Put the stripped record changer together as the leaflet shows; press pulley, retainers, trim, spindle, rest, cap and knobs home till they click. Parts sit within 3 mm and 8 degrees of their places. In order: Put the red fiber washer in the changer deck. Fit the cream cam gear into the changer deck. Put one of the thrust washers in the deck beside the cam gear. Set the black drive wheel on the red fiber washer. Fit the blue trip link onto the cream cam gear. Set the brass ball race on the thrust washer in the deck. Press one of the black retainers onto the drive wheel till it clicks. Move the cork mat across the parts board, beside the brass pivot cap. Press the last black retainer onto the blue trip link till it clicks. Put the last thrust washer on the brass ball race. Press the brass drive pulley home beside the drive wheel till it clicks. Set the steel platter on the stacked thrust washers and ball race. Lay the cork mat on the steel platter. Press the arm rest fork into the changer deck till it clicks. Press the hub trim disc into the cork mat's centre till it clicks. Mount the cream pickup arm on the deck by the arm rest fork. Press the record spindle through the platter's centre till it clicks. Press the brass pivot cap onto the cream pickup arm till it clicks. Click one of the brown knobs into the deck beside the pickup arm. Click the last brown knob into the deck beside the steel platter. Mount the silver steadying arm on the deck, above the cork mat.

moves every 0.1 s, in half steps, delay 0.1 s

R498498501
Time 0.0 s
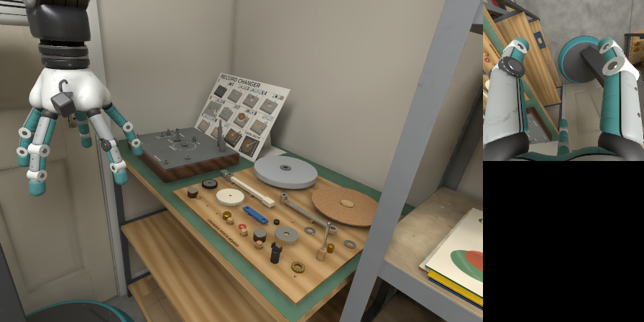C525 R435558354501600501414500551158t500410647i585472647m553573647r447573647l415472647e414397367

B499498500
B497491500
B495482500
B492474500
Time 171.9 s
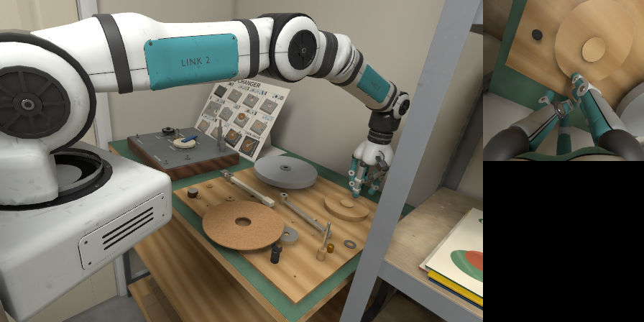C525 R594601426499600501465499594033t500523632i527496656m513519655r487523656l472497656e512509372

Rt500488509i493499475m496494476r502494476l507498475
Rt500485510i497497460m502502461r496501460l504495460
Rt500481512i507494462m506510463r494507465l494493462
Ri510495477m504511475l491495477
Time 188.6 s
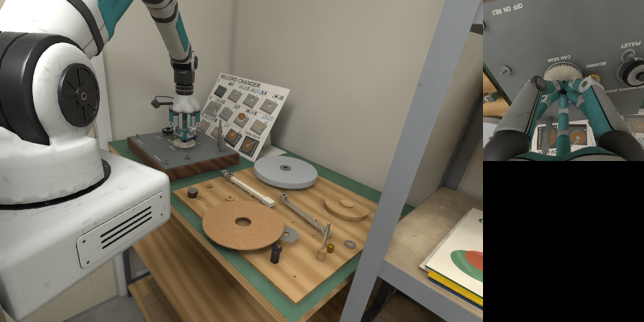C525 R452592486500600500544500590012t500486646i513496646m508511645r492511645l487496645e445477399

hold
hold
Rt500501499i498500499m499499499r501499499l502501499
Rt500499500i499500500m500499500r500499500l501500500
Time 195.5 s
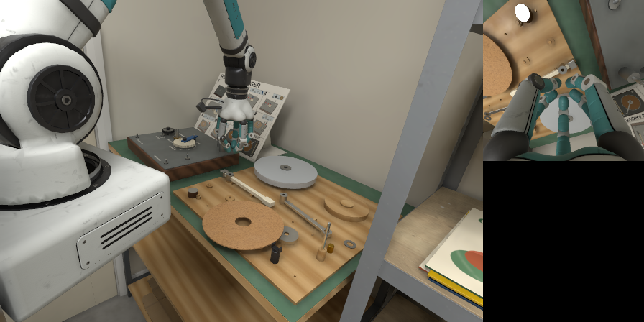C525 R500583441500600501569500572022t500481647i518494647m511515647r489516646l482494646e464454372

R578500423499514498500
R578500423500514500500
R576500424500514500500
R576502424499514498500
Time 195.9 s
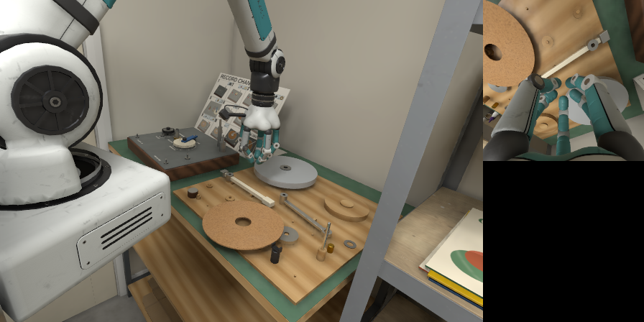C525 R517583425500600501577500564022t500481647i518494647m511515647r489516646l482494646e471452365

R576504424499514498500
R578504423499514498500
R578506423500514500500
R577506426500514500500
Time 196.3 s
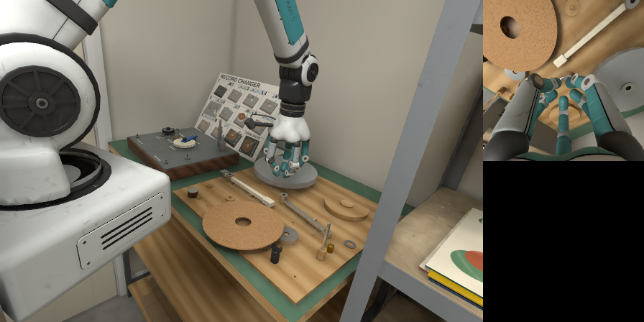C525 R534584409500600501583500556022t500481647i518494647m511515647r489516646l482494646e478452359

R576510424497514500500
R574512425499514498500
R574514425499516498500
R574518425499514498500
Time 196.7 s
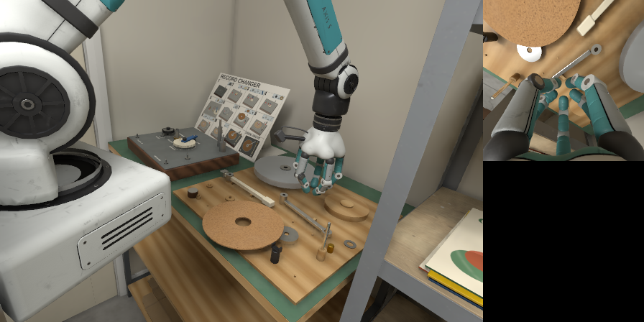C525 R550587393500600500589500547022t500481647i518494647m511515647r489516646l482494646e487456354

R574526428499514498500
R569536431500514500500
R557548442500510500500
R540554457499508498500
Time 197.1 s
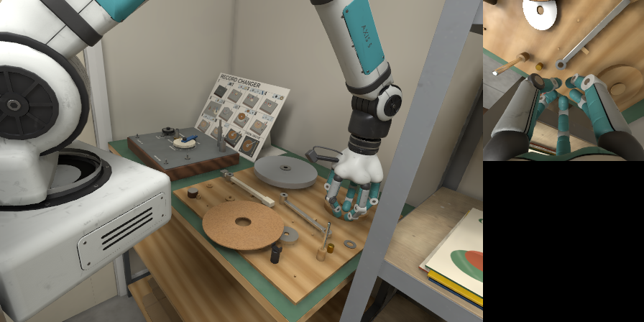C525 R565595379499600500592501538022t500481647i518494647m511515647r489516646l482494646e498463350

R521546478
R506532491
R499518498
R497508500
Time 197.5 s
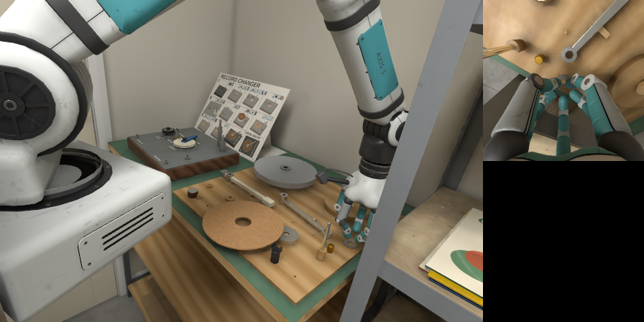C525 R569603376500600500593500536022t500481647i518494647m511515647r489516646l482494646e502468350

hold
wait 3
R497498500
R496498501
R494498502
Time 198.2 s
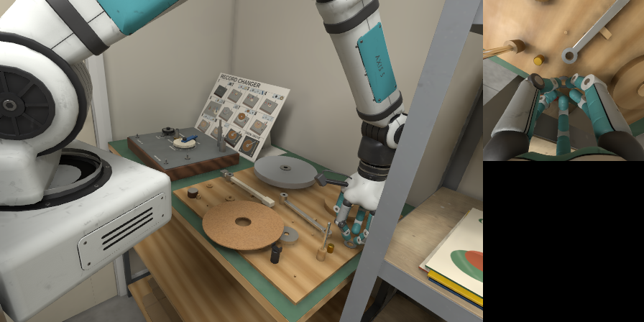C525 R568604377500600500593500536022t500481647i518494647m511515647r489516646l482494646e502468350

hold
hold
R499498498
R499500498
R499510498
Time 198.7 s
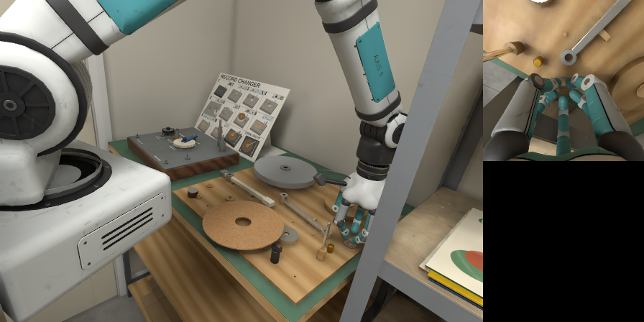C525 R568604377500600500593500536022t500481647i518494647m511515647r489516646l482494646e502468350

R499518498
R499520498
R499516498
R499514498
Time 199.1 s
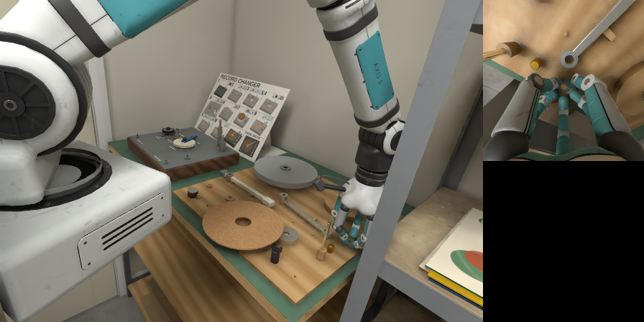C525 R568608377500600500593500536022t500481647i518494647m511515647r489516646l482494646e504470351

R499510498
Rm500501500
Ri500501500
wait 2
Rt500503500i497502500m498498500r502497500l503501500
Rt500505500i496502500m497497500r503496500l504501500
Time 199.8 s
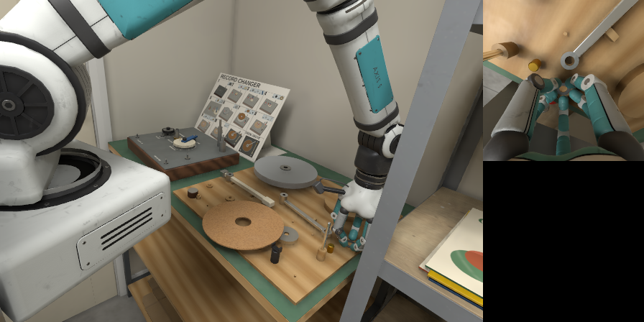C525 R568609377500600500593500536022t500481646i518494646m511515646r489516646l482494646e505471351

Ri496502500m497496500l504501500
Rt500501499i498501499m499499499r501498499l502501499
Rt500504498i493502497m496495497r504494497l507502497
Rt500507496i489504494m493491494r507490494l511504494
R497504500t500508496i487504493m493490493r507489493l512504493
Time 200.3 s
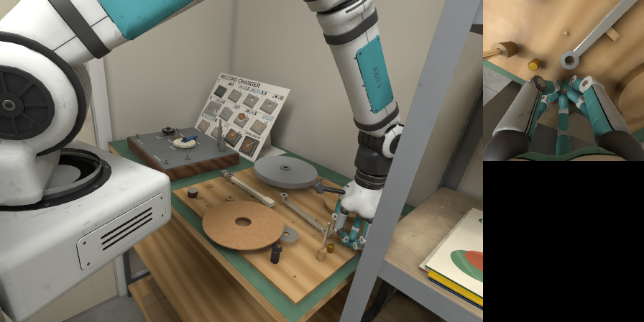C525 R568609377500600500593500536013t500486646i514495646m508511646r491512646l486495646e505471351

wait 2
R496496498
R496484498
R495464503
R487448509
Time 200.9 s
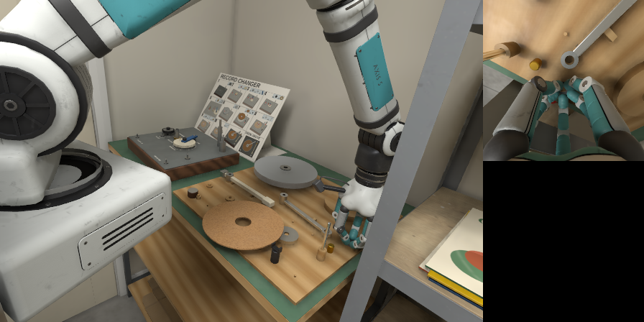C525 R568604378500600500593500536013t500486646i514495646m508512646r491512646l486495646e503469351

R471434525
R454426542
R438432558
R430446567
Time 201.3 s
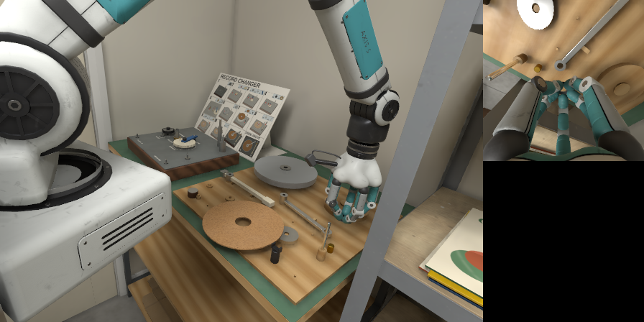C525 R559591386501600500593500536013t500486646i514495646m508512646r491512646l486495646e493459352

R425458570
R422464573
R421470576
R421474576
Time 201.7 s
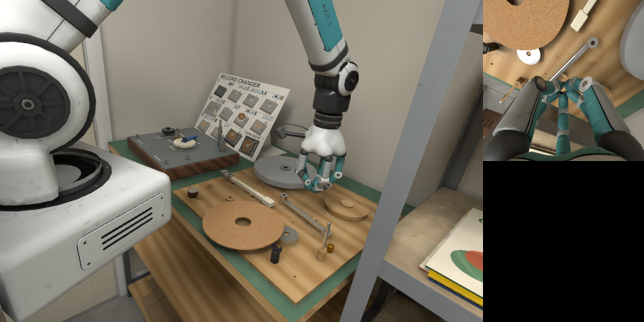C525 R543584401501600499593500536013t500486646i514495646m508512646r491512646l486495646e481453356

R421480576
R423482574
R421484576
R421486576
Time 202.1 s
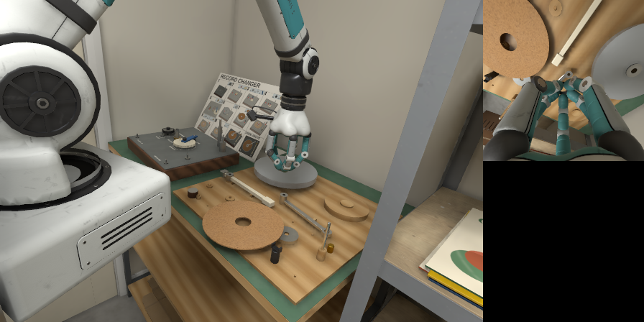C525 R526580418501600499593500536013t500486646i514495646m508512646r491512646l486495646e473451361

R421488576
R421490576
R421492576
R421492576
